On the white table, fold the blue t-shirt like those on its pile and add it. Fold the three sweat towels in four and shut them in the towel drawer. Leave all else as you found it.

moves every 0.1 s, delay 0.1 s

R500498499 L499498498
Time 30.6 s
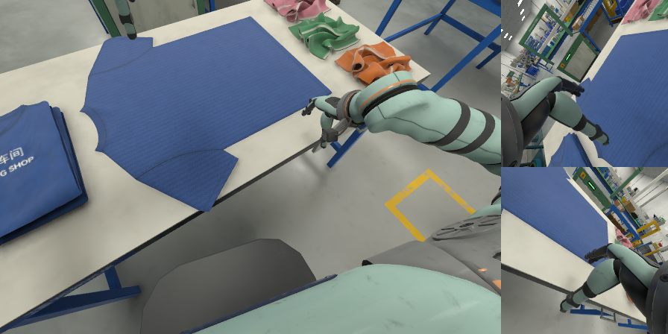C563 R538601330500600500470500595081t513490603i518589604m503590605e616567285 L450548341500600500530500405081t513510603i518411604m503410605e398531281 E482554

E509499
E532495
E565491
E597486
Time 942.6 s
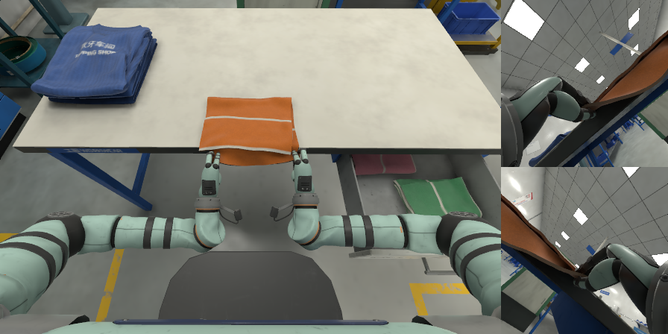C562 R525624326500538593500407538003t513528605i518542605m504545606e594602267 L470625324500532595500595468000t513471606i518458606m503459606e401605268 E500553

Rt500502499m500494499 Lt502479492i498513494m501506496
Rt501509497i499495498m500496498 Lt502477491i497515493m501507496
Rt501516495i498490496m500494497
Rt502523492i498487494m501493496
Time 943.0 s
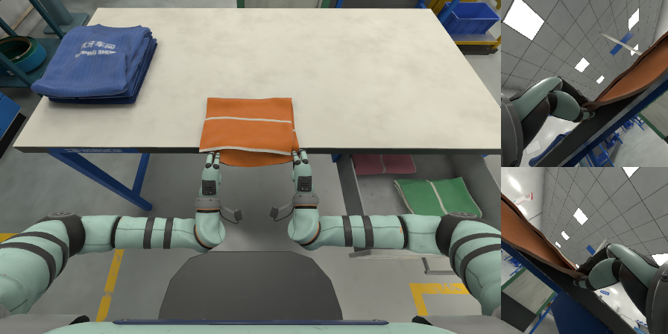C562 R525625326500538593500407538001t513528605i518542605m503542606e594602267 L470625324500532595499595468000t513469605i518457606m504460605e401605268 E500553

Rt502523492i498486494m501492496 Lm499506497
hold
hold
hold
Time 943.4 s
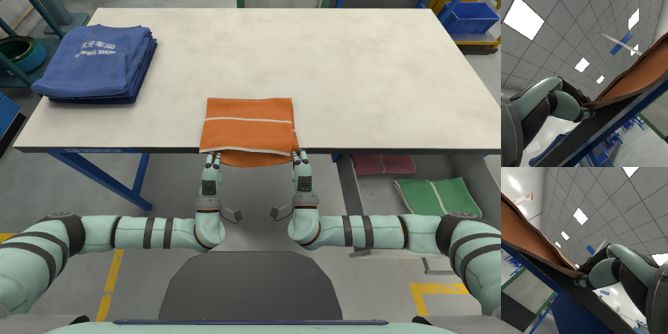C562 R525625326500538593500407538000t513530605i519541605m504542606e594602267 L470625324500532595500595468000t514469605i520458606m503461605e401605268 E500553

Rt502523491
R500497499 L500497499499500499500t501478491
R500493499498500500500 L500494500497500499500
R500489500495500500500 L500490500494500500500
R500485501492500500500 L500485501492500500500
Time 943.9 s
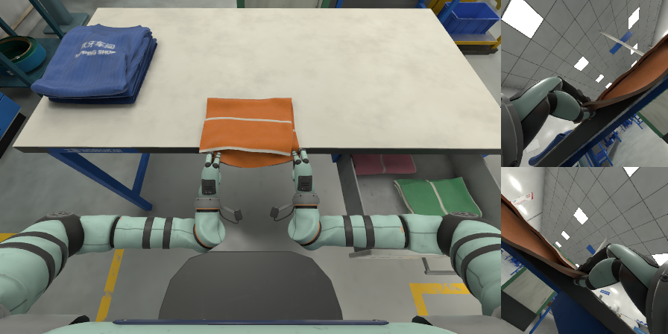C562 R525624325500539592500408539000t513529605i519541605m504542606e594601267 L470624324500534594500594466000t514469605i520458606m503461605e400605268 E500553

R500482501490500500500 L500481503490500500500
R499479501489500500500e507487509 L500478505488500500500e493488511
R500477503489500500500 L500477506488500500500e494487512
R500476504488500500500 L500476508488500500500
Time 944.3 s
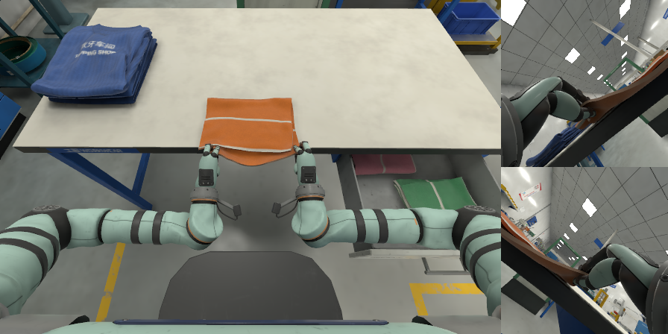C562 R525617326500552585500415552000t513529606i519541605m504542606e598597270 L470617325500549587500587451000t514469605i520458606m503461605e397601271 E500553

R500476506488500500500 L499476510487500500500
R499476511488500500500 L499475512487500501500
R498475515489500500500 L499475515487500500500e500488514
R498475518489500500500 L498475518487500500500e501486516
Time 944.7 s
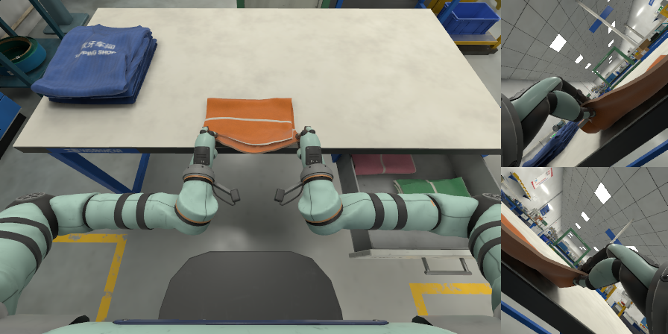C562 R525607329500567574500426567000t513529606i519541605m504542606e600592274 L470607330500565576500576435000t514469605i520458606m503461605e395596275 E500553

R498475519488500500500e496484519 L498475518487500500500e502486516
R498474518488500500500e494483520 L498474517487500500500e504486516
R497473517488500500500e492484520 L497473517487500500500e505486516
R496471517488500500500e490484520 L496471517488499500500e507485517
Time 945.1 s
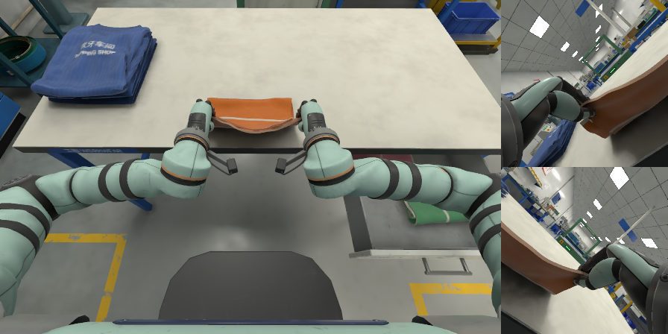C562 R524596338500581559500441581000t513529606i519541605m504542606e597583283 L469596339500581559500559419000t514469605i520458606m503462605e397588284 E500553

R496470516487500500500e488483521 L496470516488499500500e508484518
R496470514487500500500e487482521 L497470514487500500500e509483518
R496469511488500500500e487481520 L497469511488500500500e509482518
R497468507490500500500 L497468508490500500500
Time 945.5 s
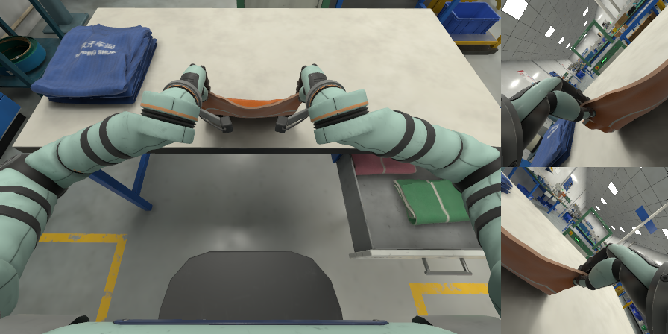C562 R523585345500590544500456590000t513529606i519541605m504542606e593578290 L468585345500590544500544410000t513469605i520458606m503462605e400583289 E500553

R497468505492500500500 L497468505491500500500
R497468504493500500500 L497468503492500500500
R497467503493500500500 L497468503493500500500
R497467503493500500500 L497467503494500500500
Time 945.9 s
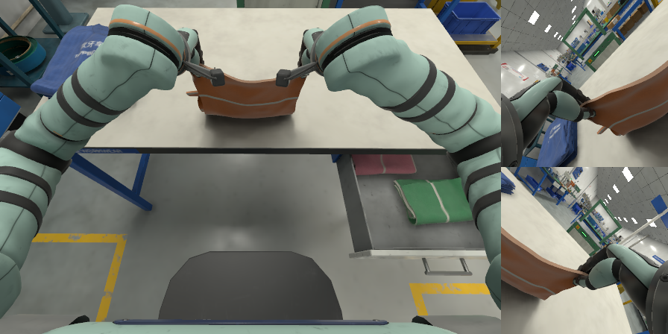C562 R521572347500595531500469595000t513529606i519541605m504542606e588569298 L466572347500595531500531405000t513469605i520458606m503462604e404575296 E500553

R497467502493500500500 L498466502493500500500
R498466502493500500500 L498466502493500500500
R498467501493500500500 L498467501494500500500
R498467500494500500500 L498468500494500500500
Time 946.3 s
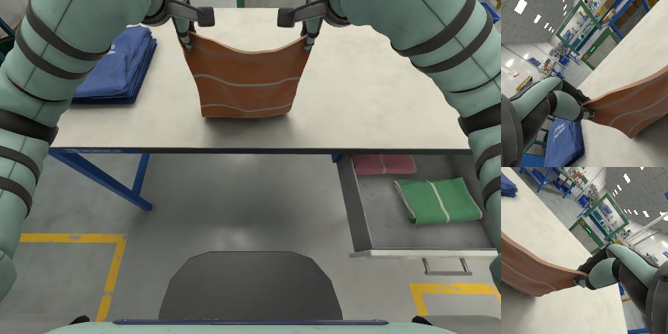C562 R520558349500598520500480598000t513529606i519541605m504542606e584555303 L465558349500598520500520402000t513469605i520458605m503462604e405561302 E500553

R498468499495500500500 L498468499494500500500e499461504
R498468497496500500500 L499468497496500500500e497461501
R499468495497500501500 L499467495497500500500e499467500
R499468493497500501500 L498468493497500500500
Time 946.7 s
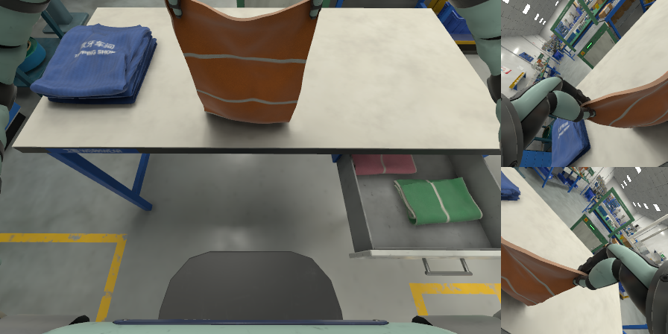C562 R519544349501599512500488599000t513529606i519541605m504542606e582540305 L465544349500599512500512401000t513469605i520458605m503462604e404543303 E500553

R499469492497500500500 L499469492498500500500
R499469490498500500500 L499468490498501500500
R499469488498500500500 L498469488497500500500e500468493
R499469487497499500500e498469492 L499469487497500500500e499468491
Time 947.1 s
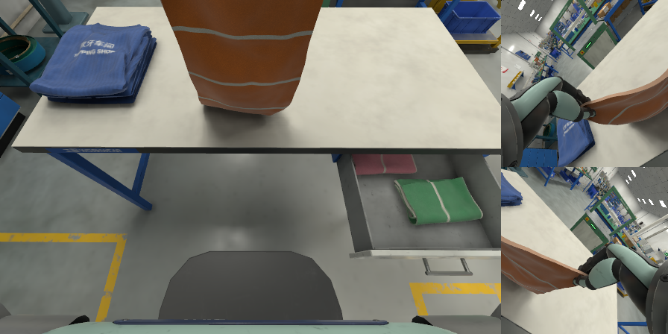C563 R519530345500600508501492600000t513529606i519541605m504542606e581527303 L464530345500600508500508400000t513469605i520458605m503462604e404529302 E500553

R499470487497500500500e498471491 L500470486497500499500e501473493
R499473486498500500500e496477493 L500473486e501478492
R500476488498500500500 L500476488498500500500e500479491
R500482491 L499482491e502482493
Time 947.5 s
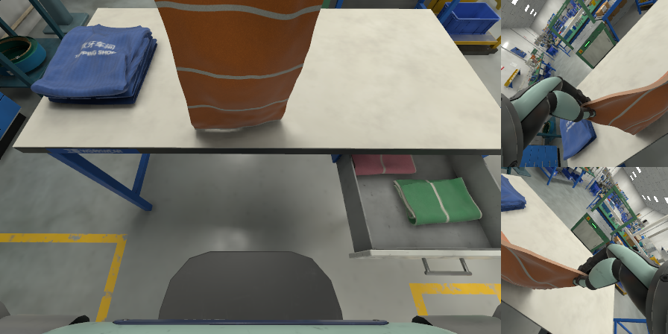C562 R518518340500600504500496600000t513529606i519541605m504542606e580514299 L464518340500600504500504400000t513469605i520458605m503462604e403516298 E500553

R500488493499500500500 L500487493499500500500e500488494
R500494496e500494497
R500497498
hold
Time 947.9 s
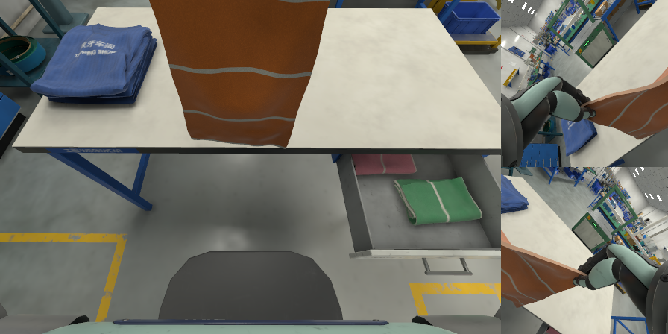C562 R518513337500600502500498600000t513529606i519541605m504542606e580508297 L464513337500600502500502400000t513469605i520458605m503462604e403509295 E500553

hold
hold
hold
hold
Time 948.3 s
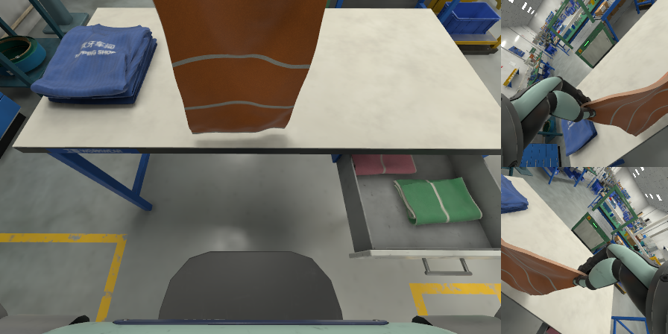C562 R518513337500600502500498600000t513529606i519541605m504542606e580508297 L464513337500600502500502400000t513469605i520458605m503462604e403509295 E500553

hold
hold
hold
hold
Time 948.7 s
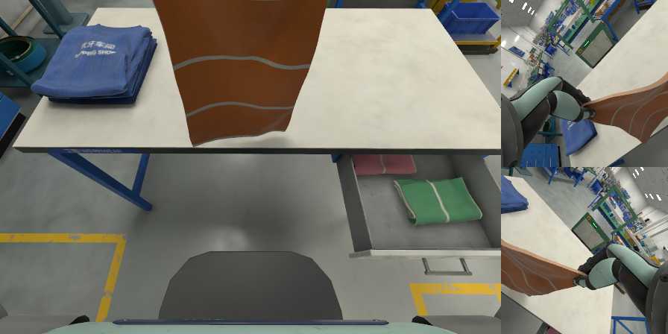C562 R518513337500600502500498600000t513529606i519541605m504542606e580508297 L464513337500600502500502400000t513469605i520458605m503462604e403509295 E500553

hold
hold
hold
hold
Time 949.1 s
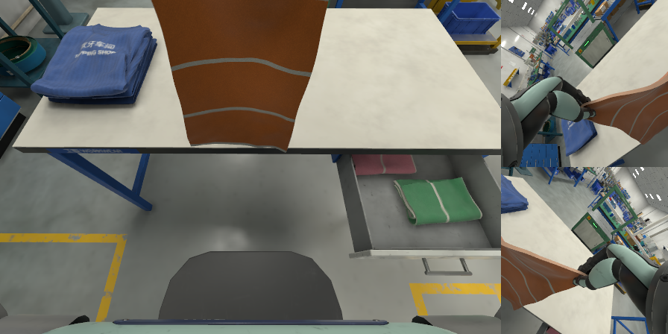C562 R518513337500600502500498600000t513529606i519541605m504542606e580508297 L464513337500600502500502400000t513469605i520458605m503462604e403509295 E500553

hold
hold
hold
hold
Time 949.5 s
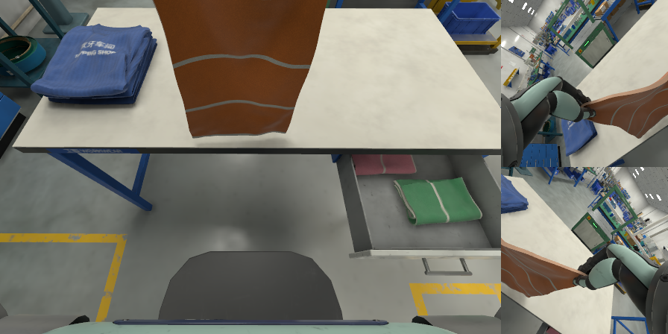C562 R518513337500600502500498600000t513529606i519541605m504542606e580508297 L464513337500600502500502400000t513469605i520458605m503462604e403509295 E500553

hold
hold
hold
hold
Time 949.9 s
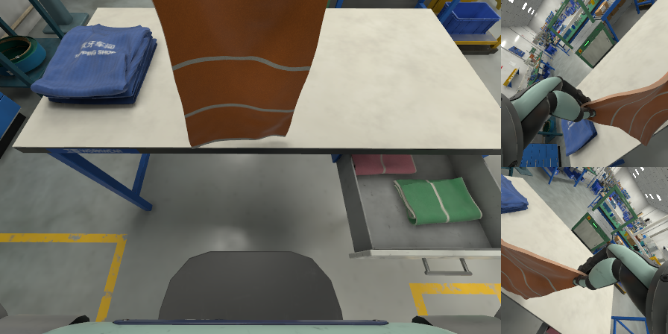C562 R518513337500600502500498600000t513529606i519541605m504542606e580508297 L464513337500600502500502400000t513469605i520458605m503462604e403509295 E500553

hold
hold
hold
hold
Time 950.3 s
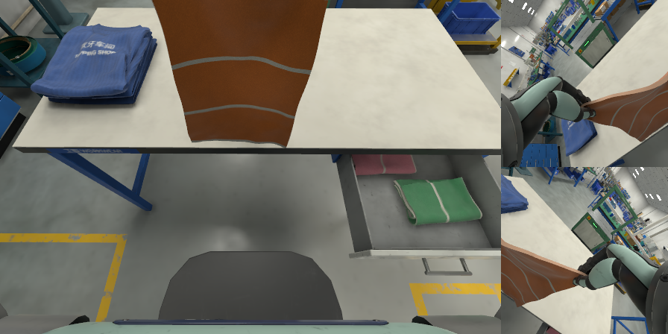C562 R518513337500600502500498600000t513529606i519541605m504542606e580508297 L464513337500600502500502400000t513469605i520458605m503462604e403509295 E500553

hold
hold
hold
hold
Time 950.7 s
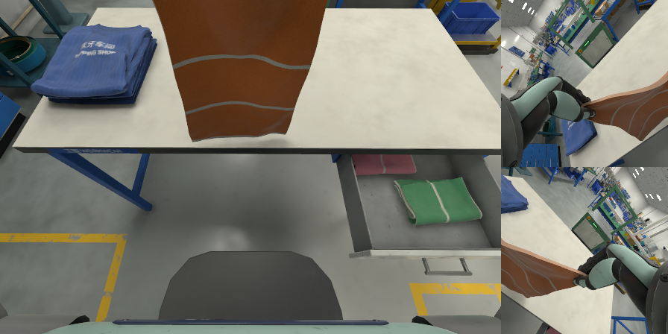C562 R518513337500600502500498600000t513529606i519541605m504542606e580508297 L464513337500600502500502400000t513469605i520458605m503462604e403509295 E500553

hold
hold
hold
hold
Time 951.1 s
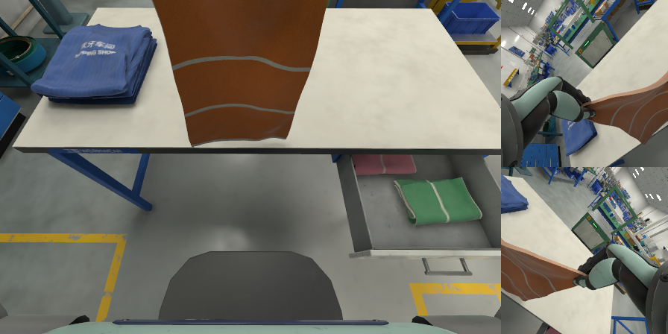C562 R518513337500600502500498600000t513529606i519541605m504542606e580508297 L464513337500600502500502400000t513469605i520458605m503462604e403509295 E500553

hold
hold
hold
hold
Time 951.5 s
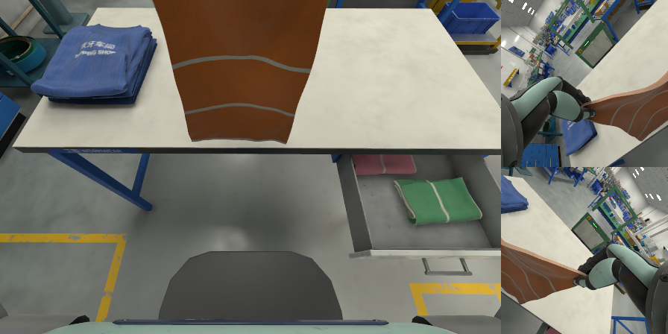C562 R518513337500600502500498600000t513529606i519541605m504542606e580508297 L464513337500600502500502400000t513469605i520458605m503462604e403509295 E500553

hold
hold
hold
hold
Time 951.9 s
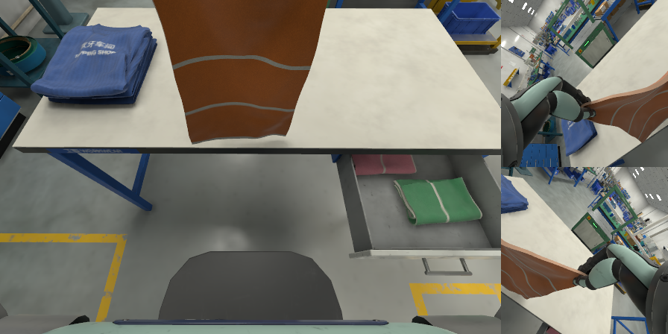C562 R518513337500600502500498600000t513529606i519541605m504542606e580508297 L464513337500600502500502400000t513469605i520458605m503462604e403509295 E500553

hold
hold
hold
hold
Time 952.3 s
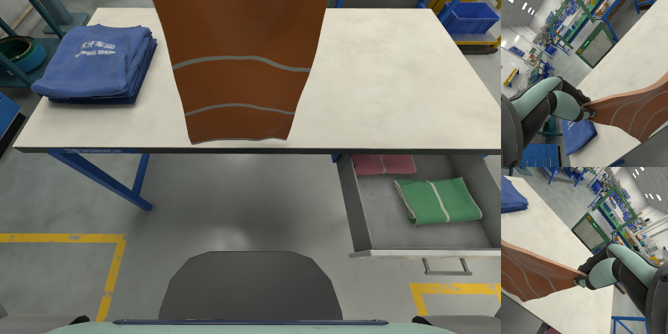C562 R518513337500600502500498600000t513529606i519541605m504542606e580508297 L464513337500600502500502400000t513469605i520458605m503462604e403509295 E500553

hold
hold
R500499494 L500499494
R500500488499500500500 L500499489499500500500
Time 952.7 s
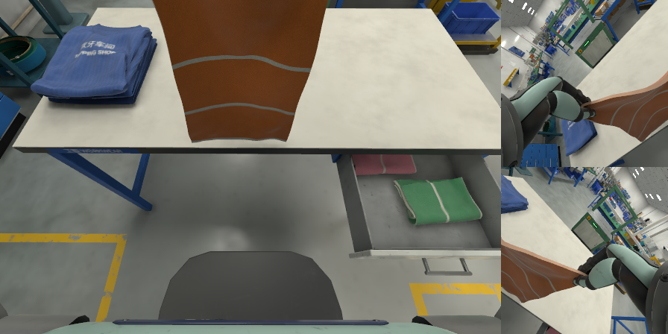C562 R518513337500600502500498600000t513529606i519541605m504542606e580508297 L464513337500600502500502400000t513469605i520458605m503462604e403509295 E500553

R500501483498500500500 L500501485498500500500
R500503481498500500500 L500503482498500500500
R501506481498500500500 L500506483498500500500
R500509483498500500500 L500509486498500500500
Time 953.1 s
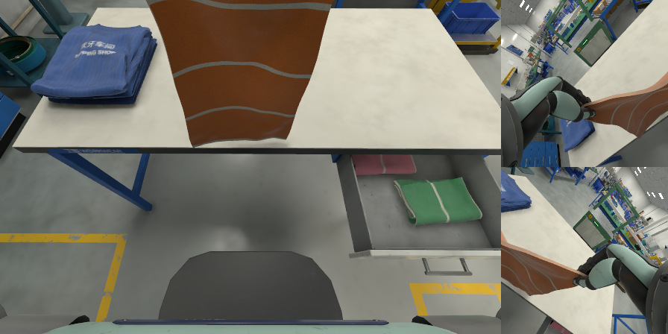C562 R518514331500600500500500600000t513529606i519541605m504542606e582506294 L463514332500600500500500400000t513469605i520458605m503462604e401507292 E500553

R500514486e506507501 L500515488
R500519488 L500519491
R500520495 L500519496e496516506
R500517501500500500500 L500518502500500500500e499517508
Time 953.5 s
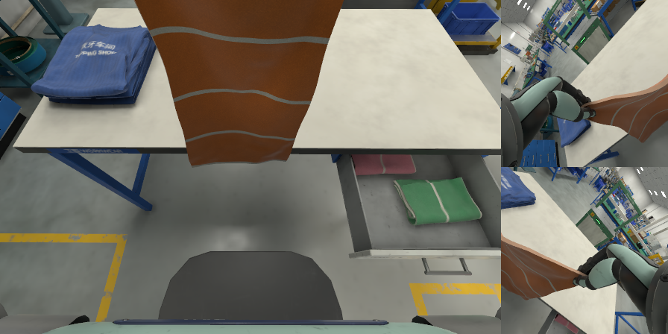C562 R518523325500600499500501600000t513529606i519541605m504542606e586509294 L463523327500600499500499400000t513469605i520458605m503462604e397511292 E500553

R500515511 L500515510501500500500
R500512518501500500500 L500511515
R500507520502500500500 L501507517502500500500
R501504520503500500500 L501504518
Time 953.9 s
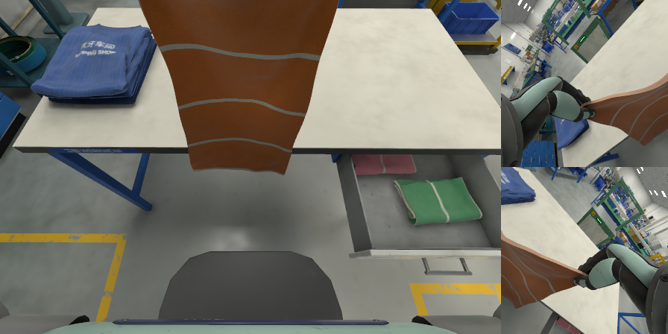C562 R518529330500600499500501600000t513529606i519541605m504542606e586514297 L463529331500600499500499400000t513469605i520458605m503462604e397516294 E500553

R501502521503500500500e493519511 L500502519503500500500e504508506
R500501521503500500500 L500501520503500500500e508516510
R500501522 L500500520503500500500e511520513
R500501522503500500500 L500501521e511517511
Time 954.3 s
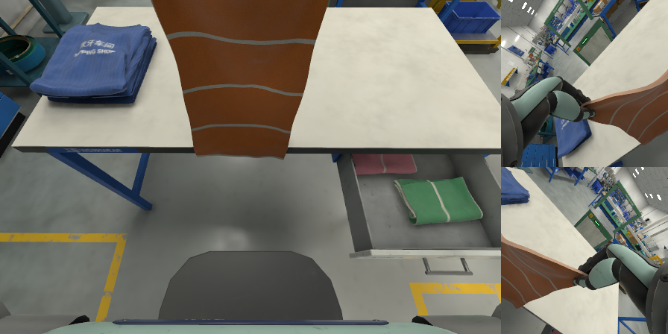C563 R518530340500600503500497600000t513529606i519541605m504542606e583520300 L463530340500600503500503400000t513469605i520458605m503462604e399520297 E500553

R500502521 L500503520502500500500
R500504520502500500500 L500504519503500500500
R501505520502500500500 L500504520
R500505520502500500500 L501505520502500500500
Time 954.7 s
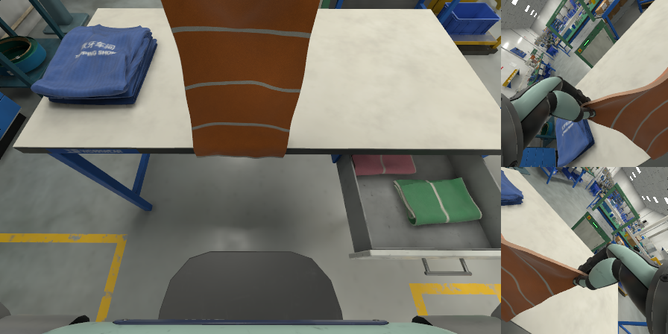C562 R518532350500600505500495600000t513529606i519541605m504542606e580526304 L463532350500600505500505400000t513469605i520458605m503462604e403528301 E500553

R500506521502500500500 L501506520
R501506520502500500500e489519507 L500506520502500500500
R500507519502500500500 L500507520
R500507520502500500500 L500507520502500501500
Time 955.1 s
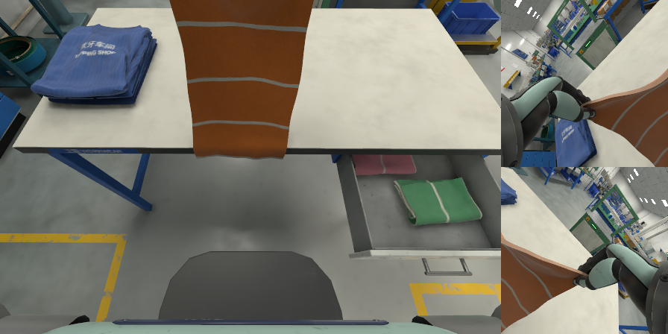C562 R518535360500600507500493600000t513529606i519541605m504542606e576532306 L463535360500600507500507400000t513469605i520458605m503462604e407533304 E500553

R500507520502500500500 L500507519503500500500
R500508518502500500500 L500507519
R500508518503500500500 L500507519502500500500e511513504
R501508518 L501509518e512513504
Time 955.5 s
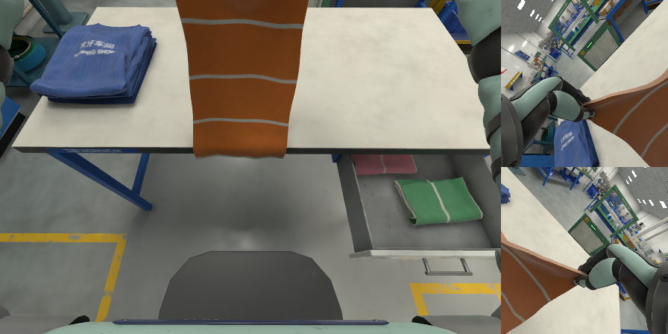C563 R518539370500600509500491600000t513529606i519541605m504542606e571537308 L463539370500600509500509400000t513469605i520458605m503462604e411537306 E500553

R501509518502500500500 L501510518502500500500
R500510518 L500510518503500500500
R500511518502500500500 L500510518
R500511518503500500500 L500511518502500500500
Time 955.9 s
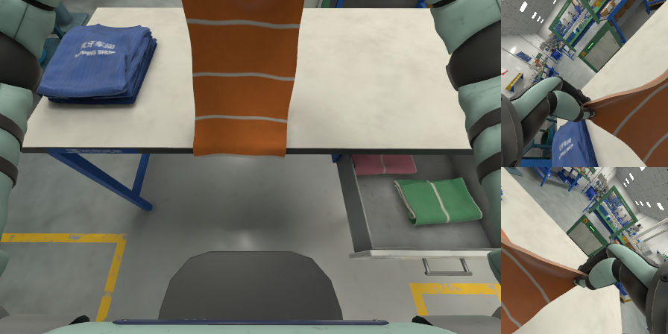C562 R518544379500599511500489599000t513529606i519541605m504542606e568540309 L463544379500599511500511401000t513469605i520458605m503462604e416541308 E500553

R500512517 L501512517502500500500
R500513516502500501500 L500513516502500500500
R500513516 L500513515502500500500
R500513515502500500500 L500513515502500500500
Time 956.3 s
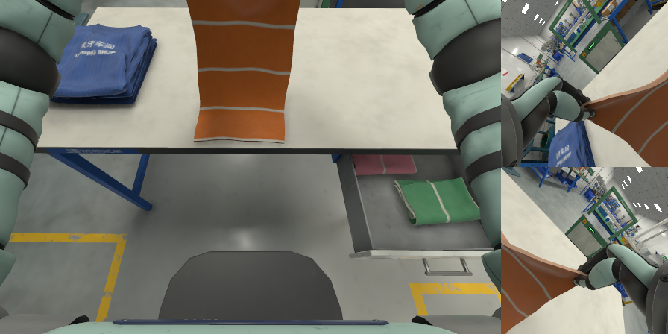C562 R518550387500599513500487599000t513529606i519541605m504542606e565543309 L464550387500599513500513401000t513469605i520458605m503462604e419544308 E500553

R500513514503500500500 L500513515503500500500
R501514514 L501514514
R501515513502500500500 L500515513502500500500
R500515512503500500500 L500515512503500500500
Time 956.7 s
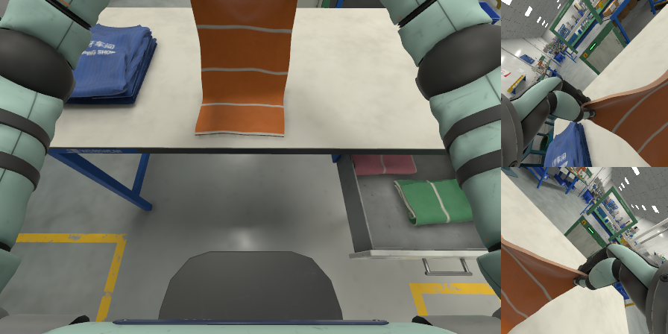C562 R518557395500599515500485599000t513529606i519541605m504542606e561545310 L464557395500599516500516401000t513469605i520458605m503462604e423546309 E500553

R500516512 L500516512
R500517512502500500500 L500517512502500500500
R500516510502500500500 L500516510502500500500
R500514508502500500500 L500514508502500500500
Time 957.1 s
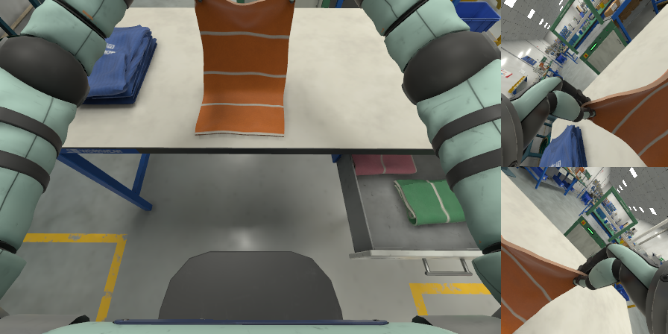C562 R518565402500598518500482598000t513529606i519541605m504542606e558547310 L464565402500598518500518402000t513469605i520458605m503462604e426548309 E500553

R501511505502500500500 L500510505502500500500
R500507502 L500507503
R500503500
L500499498501500500500
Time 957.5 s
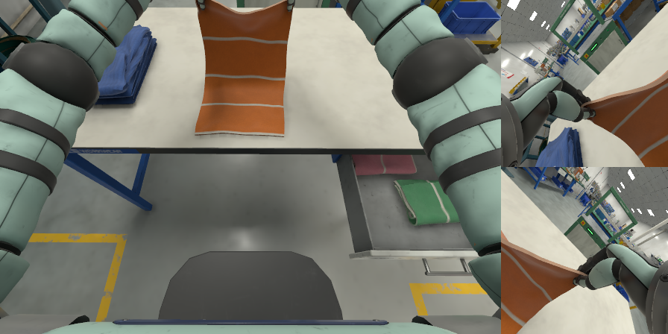C563 R518571405500598520500480598000t513529606i519541605m504542606e556549310 L464571405500598520500520402000t513469605i520458605m503462604e428550309 E500553

hold
hold
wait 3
R501498497 L500498497
hold
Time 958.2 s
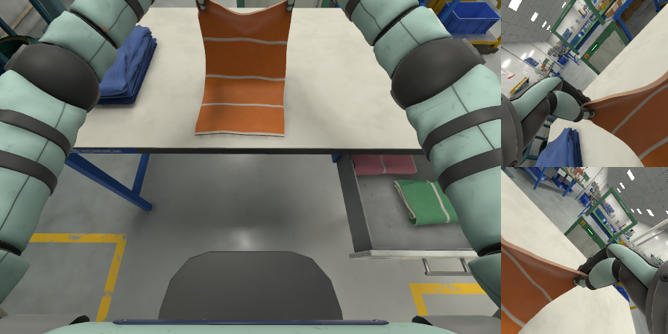C563 R518571405500598520500480598000t513529606i519541605m504542606e555549310 L464571405500598521500521402000t513469605i520458605m503462604e428550309 E500553

R500498497
L500498498
hold
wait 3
R500498493501500500500 L500498494
